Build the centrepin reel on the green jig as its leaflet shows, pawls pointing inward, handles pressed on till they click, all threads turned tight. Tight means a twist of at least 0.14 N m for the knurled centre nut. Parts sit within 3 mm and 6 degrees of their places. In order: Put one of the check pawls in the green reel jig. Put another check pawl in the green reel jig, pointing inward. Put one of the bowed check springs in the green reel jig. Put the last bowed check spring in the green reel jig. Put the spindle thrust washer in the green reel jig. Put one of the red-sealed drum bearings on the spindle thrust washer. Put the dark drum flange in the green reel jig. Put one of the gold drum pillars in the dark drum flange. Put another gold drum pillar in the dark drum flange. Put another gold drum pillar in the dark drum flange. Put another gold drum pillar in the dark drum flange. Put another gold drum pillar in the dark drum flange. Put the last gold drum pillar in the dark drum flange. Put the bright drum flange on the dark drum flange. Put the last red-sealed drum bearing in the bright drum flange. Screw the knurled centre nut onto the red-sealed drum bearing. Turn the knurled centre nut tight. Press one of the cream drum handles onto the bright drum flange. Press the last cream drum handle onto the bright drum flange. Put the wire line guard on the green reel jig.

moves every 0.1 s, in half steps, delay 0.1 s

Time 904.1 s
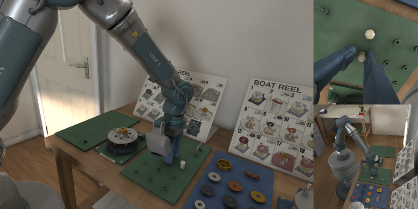C522 R517607380499600500446499416024e453482345

hold
hold
hold
R498496497500500500495
R496490498
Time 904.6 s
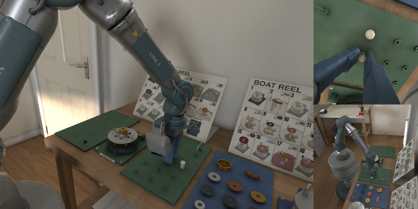C522 R517607380499600499446499416016e453482345

R483476504
R466464510
R444454517
R425452525
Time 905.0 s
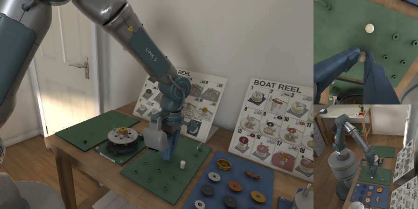C522 R514603381499600499446499416015e449479344

R413454528499500503500
R412458529
R413462528498500504500
R419468526
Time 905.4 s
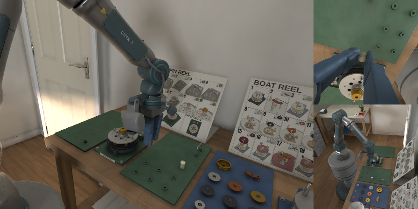C522 R496594387499600499446498416015e435474341

R437482520
R457494511
R480498506
R494498502
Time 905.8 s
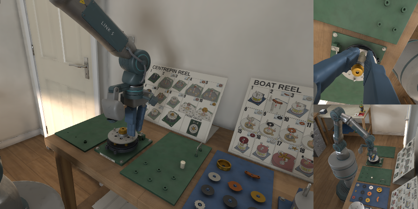C522 R483590392498600498446497416015e427471339

hold
R498498497
hold
R499502498
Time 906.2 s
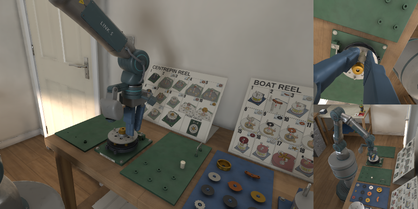C522 R482590392498600498446497416015e427471339

R499506498
R501508497
R500506496
R498504497
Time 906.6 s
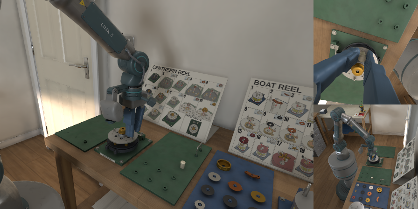C522 R482591392498600498446497416015e427471339

R498502497
R499502498
R499504498
R499506498
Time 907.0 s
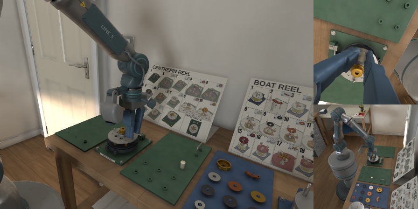C522 R482592392498600498446497416015e428472340

R499506498
hold
hold
R499498498500498500490
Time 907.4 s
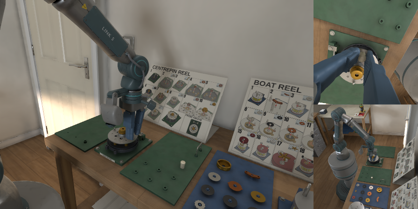C522 R482594392498600498446497416015e428472340

hold
R499498498500500500500
hold
R498500497
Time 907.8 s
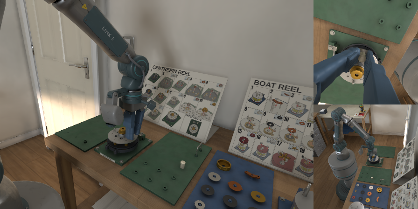C522 R482594392498600498446497416015e428472341

R498506497
R499512498
R499518498
R498522497
